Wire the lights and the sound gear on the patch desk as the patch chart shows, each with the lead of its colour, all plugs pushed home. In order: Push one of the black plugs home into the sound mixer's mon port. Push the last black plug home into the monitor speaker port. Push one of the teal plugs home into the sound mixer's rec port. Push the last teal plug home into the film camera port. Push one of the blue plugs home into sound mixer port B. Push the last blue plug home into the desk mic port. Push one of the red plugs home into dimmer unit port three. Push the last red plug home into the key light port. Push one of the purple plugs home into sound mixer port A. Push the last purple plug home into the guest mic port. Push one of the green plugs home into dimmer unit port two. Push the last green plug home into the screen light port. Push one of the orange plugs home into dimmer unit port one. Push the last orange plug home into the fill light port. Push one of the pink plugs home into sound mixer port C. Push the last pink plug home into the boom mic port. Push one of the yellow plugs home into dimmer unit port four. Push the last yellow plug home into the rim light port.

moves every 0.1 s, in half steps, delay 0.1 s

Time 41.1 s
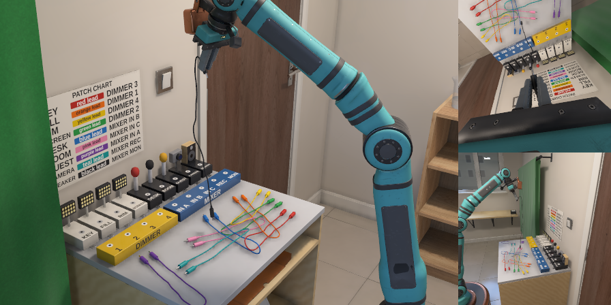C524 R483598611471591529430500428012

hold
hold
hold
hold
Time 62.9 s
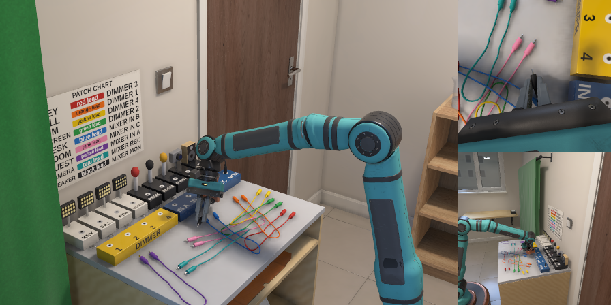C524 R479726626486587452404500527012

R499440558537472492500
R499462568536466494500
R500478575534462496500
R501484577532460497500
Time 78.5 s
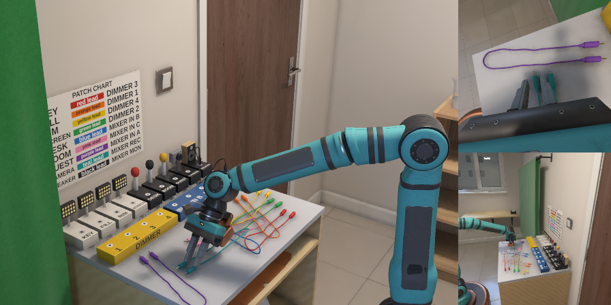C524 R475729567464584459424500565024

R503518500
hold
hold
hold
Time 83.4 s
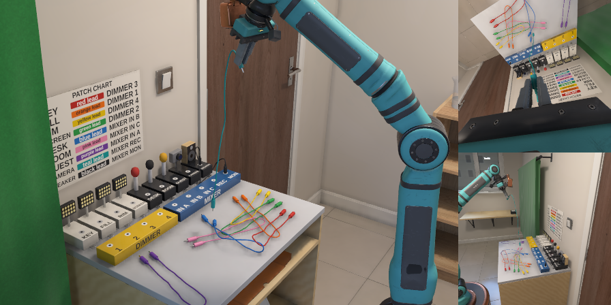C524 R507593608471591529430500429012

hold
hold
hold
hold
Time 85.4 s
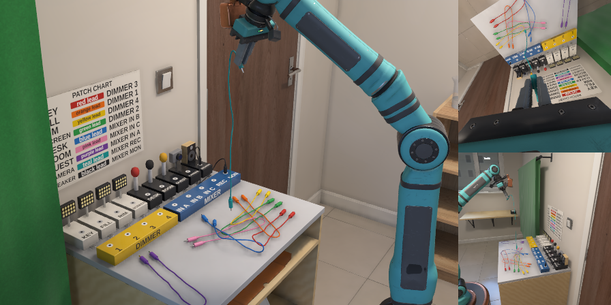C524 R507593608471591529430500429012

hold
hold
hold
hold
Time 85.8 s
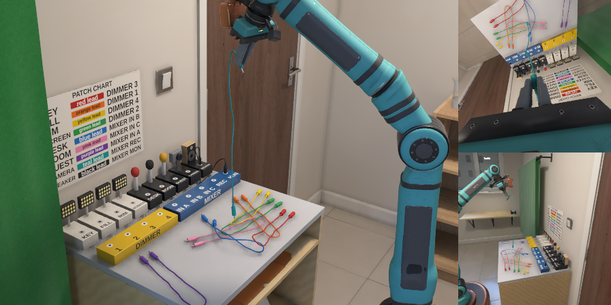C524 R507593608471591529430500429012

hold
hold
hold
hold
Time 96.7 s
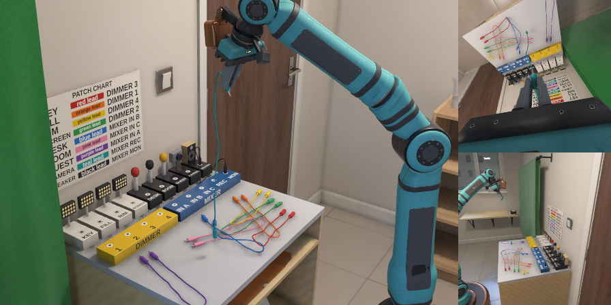C524 R498598573471591529430500429012

hold
hold
hold
hold
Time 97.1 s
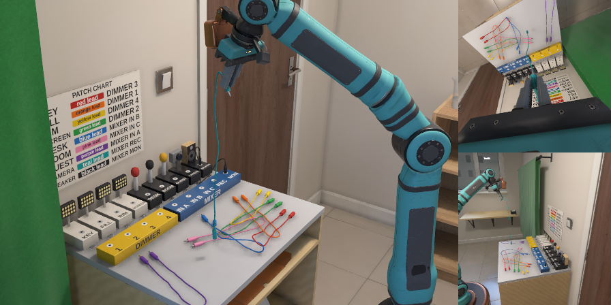C524 R498598573471591529430500429012

hold
hold
hold
hold
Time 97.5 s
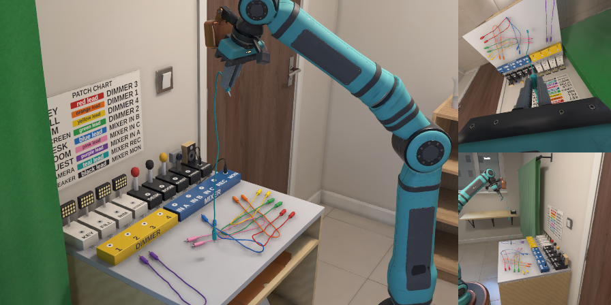C524 R498598573471591529430500429012

hold
hold
hold
hold
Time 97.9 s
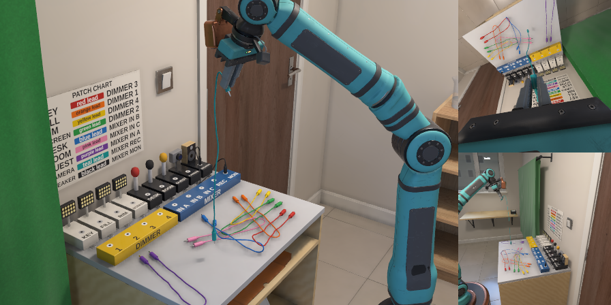C524 R498598573471591529430500429012

hold
hold
hold
hold
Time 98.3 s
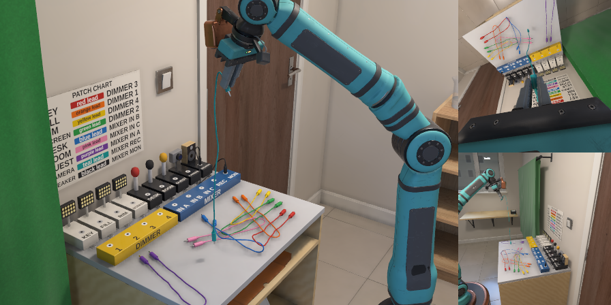C524 R498598573471591529430500429012

hold
hold
hold
hold
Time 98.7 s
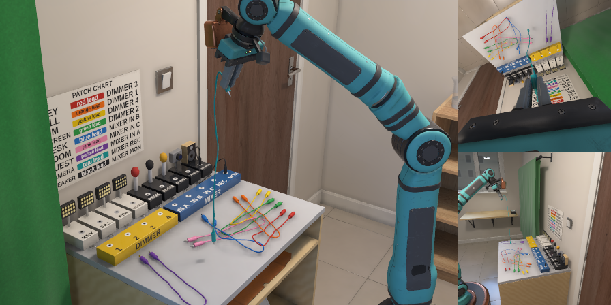C524 R498598573471591529430500429012

hold
hold
hold
hold
R503522500
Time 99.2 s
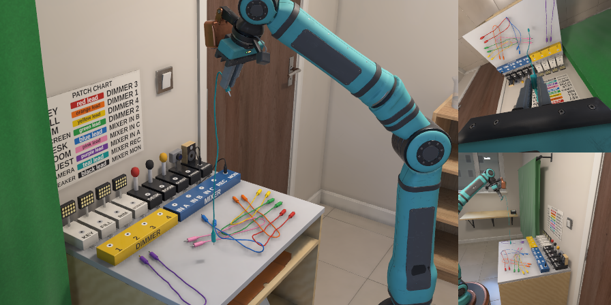C524 R498598573471591529430500429012

R503550506501498501500
R500584525501496504500
R500602551504496507500
R498602581506496509500
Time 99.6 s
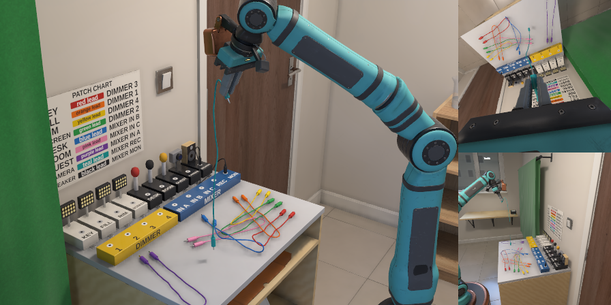C524 R497607575471591529430500428012

R495592605510496510500
R495576622512496513500
R492566631514498515500
R494560634514498515500
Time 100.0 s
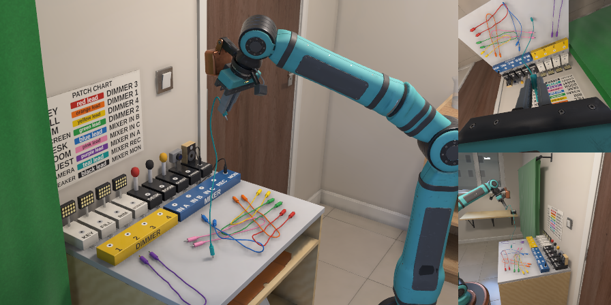C524 R496621589466589532432500427012

R493560637514498515500
R493564634514498515500
R494566633514498515500
R495572629513498515500
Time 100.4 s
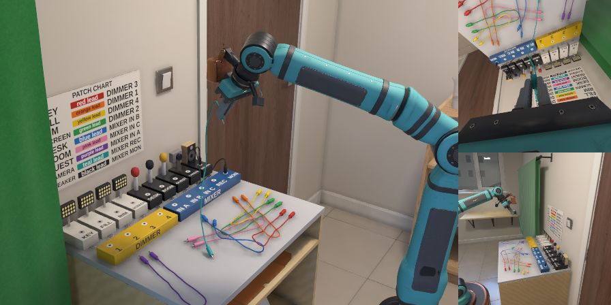C524 R494633613458583537433500426012

R494576627513498515500
R493580624513498515500
R494580623512500513500
R494582623513500512500
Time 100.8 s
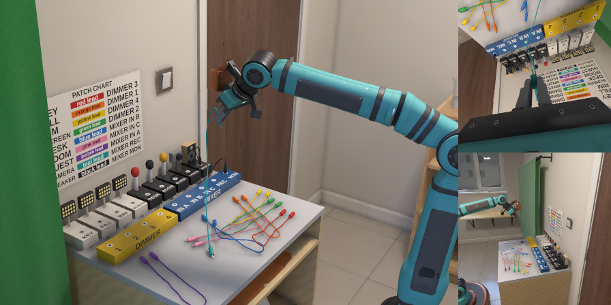C524 R493645633452577542434499425012

R494582623513500512500
R492584621513498512500
R492586619512498514500
R494592614512498514500
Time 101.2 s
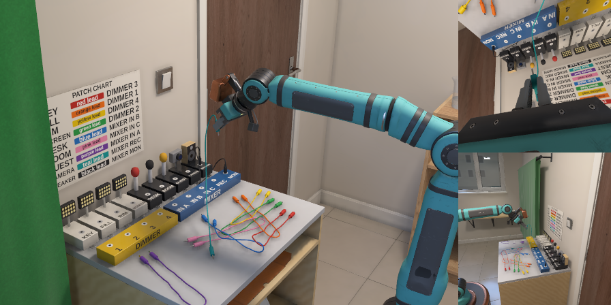C524 R491659653447571546434500425012

R494596609510500512500
R495604602510500512500
R494612595509500511500
R495618586509498511500
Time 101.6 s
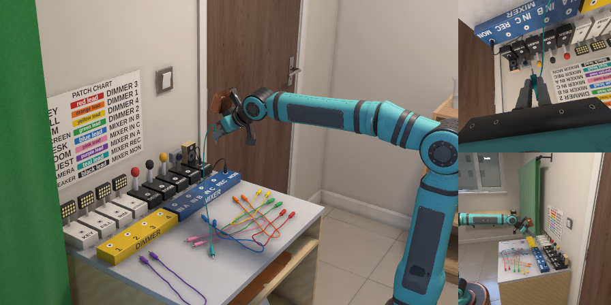C524 R490675670442564549435500424012

R497620579508498509500
R497624576508500509500
R498622572506500508500
R499616564507500505500
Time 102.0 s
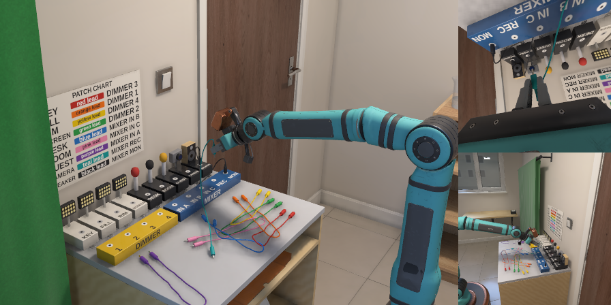C524 R488695683438559552436499423012

R500604550505500503500
R501582533
R501562517503500503500
R502540509
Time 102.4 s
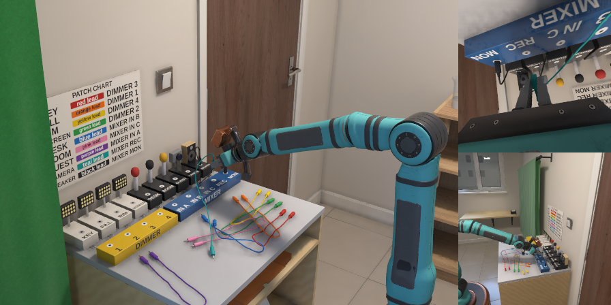C524 R488712691437557553436500423012

R503522503
R501510502
hold
hold
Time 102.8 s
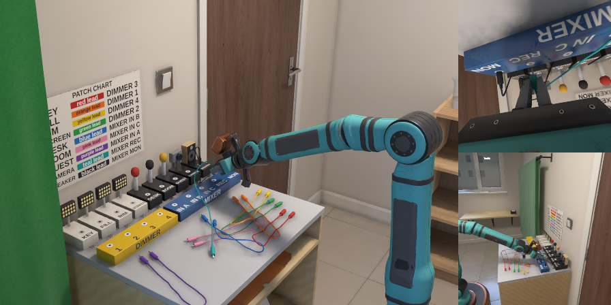C524 R488716692436556553436500423012

R502498499
hold
hold
hold
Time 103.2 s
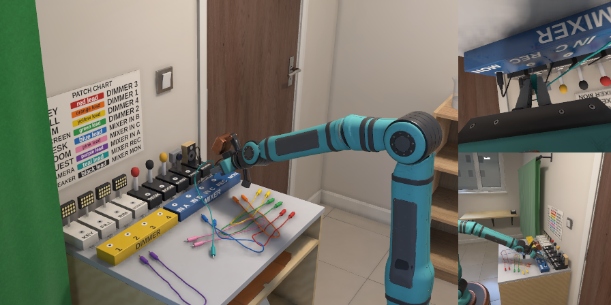C524 R488716692436556553436500423012

hold
R500496497
hold
hold
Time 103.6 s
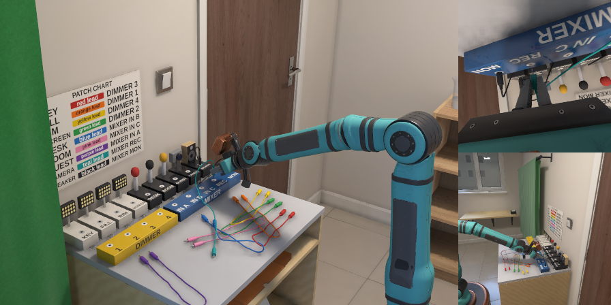C524 R488716692436556553436500423012

hold
hold
hold
hold
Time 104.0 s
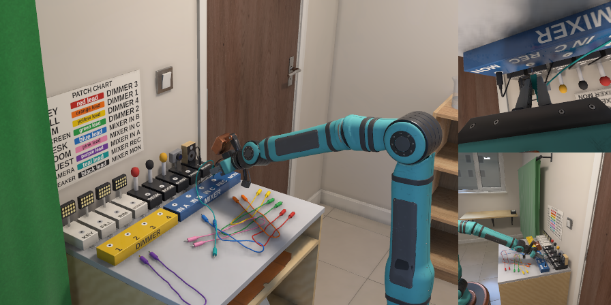C524 R488716692436556553436500423012

hold
hold
hold
hold
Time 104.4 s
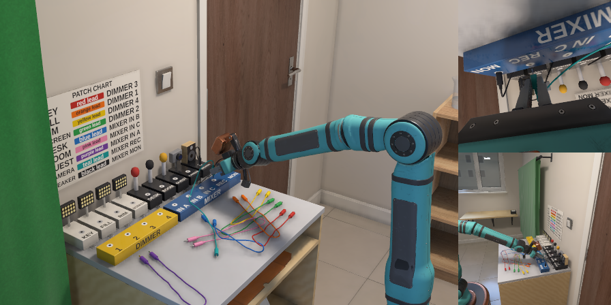C524 R488716692436556553436500423012

hold
hold
R504504499
R504510499
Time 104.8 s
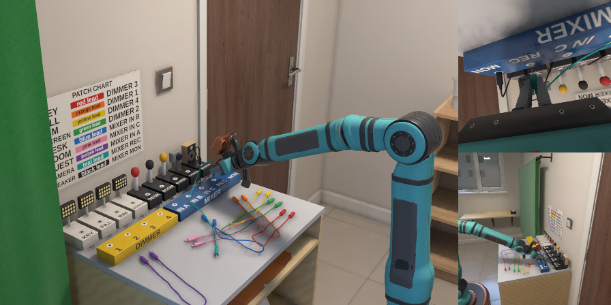C524 R488716692436556553436500423012

R504512499
R502510499
R502508499
R502508499
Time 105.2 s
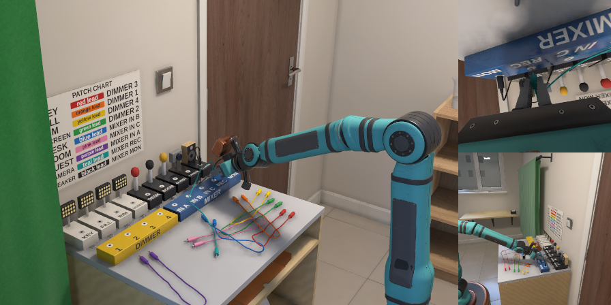C524 R488719692436556553436500423012

hold
hold
hold
hold
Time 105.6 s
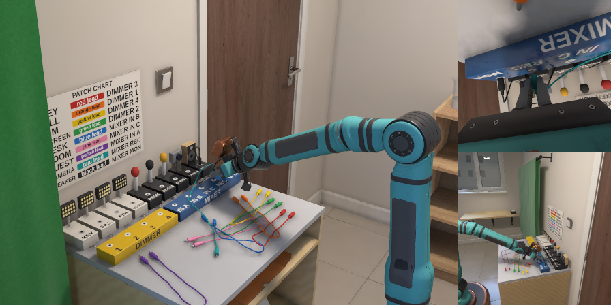C524 R488719692436555553436500423012

R500510497
R500520497
R500528497
R500528497
R500526497
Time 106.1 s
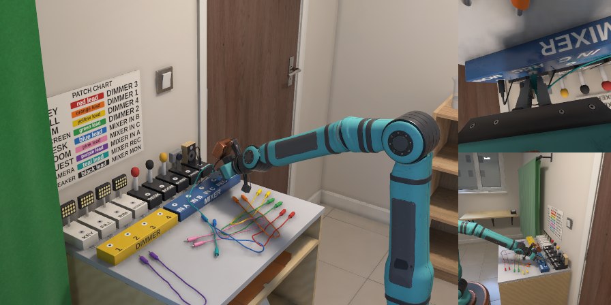C524 R488721692436555554436500423012

hold
hold
hold
hold
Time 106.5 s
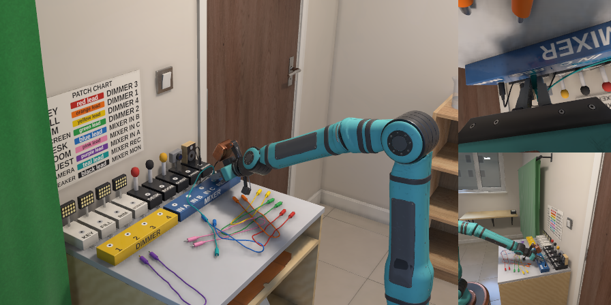C524 R488722692436554554435500424012

R500506497
R500498497
R500496497
R500498497
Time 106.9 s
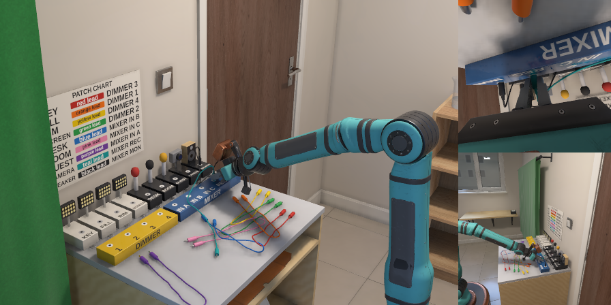C524 R488722692436555554436500423012

hold
hold
hold
R500498497500500500514
hold
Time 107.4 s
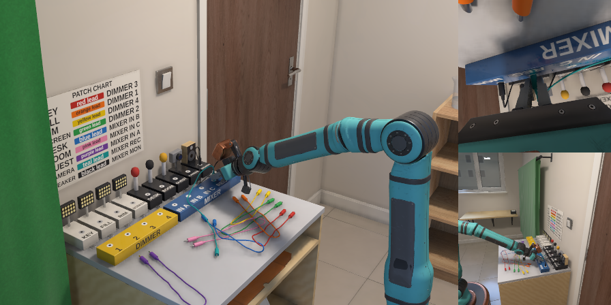C524 R488722692436555554436500423012

hold
hold
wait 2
R515480487
R526460475499500498500
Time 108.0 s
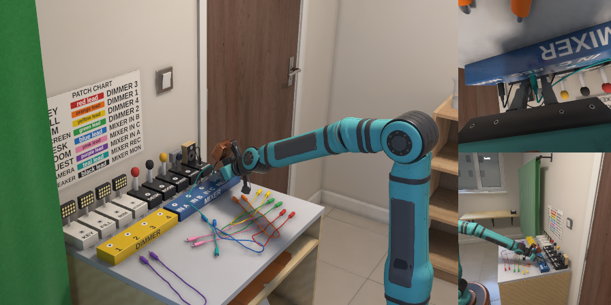C524 R488722692436556553436500423026

R534428466495500494500
R533406465490500488500
R523402447483500480500
R513412419478498474500
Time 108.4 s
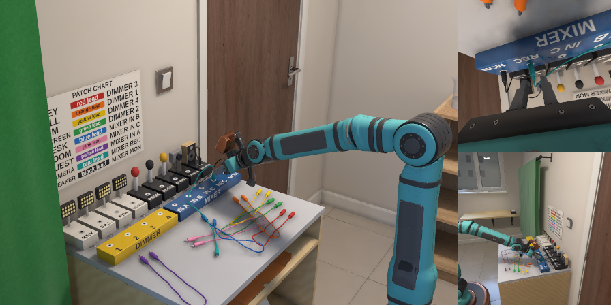C524 R493710686439561551436500423026

R503432388476498471500
R501450369474496469500
R500462361475496469500
R499468356475496469500
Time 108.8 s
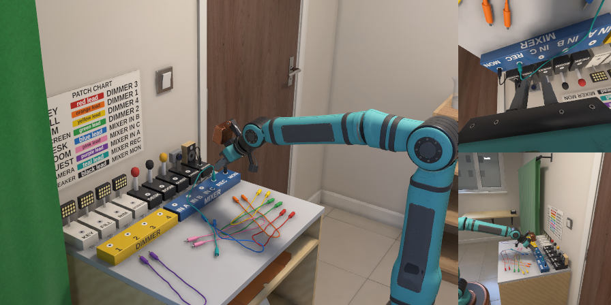C524 R493700667450576541437500422026

R497470353476496470500
R496470352476496470500
R497472352476496470500
R496472353474496470500
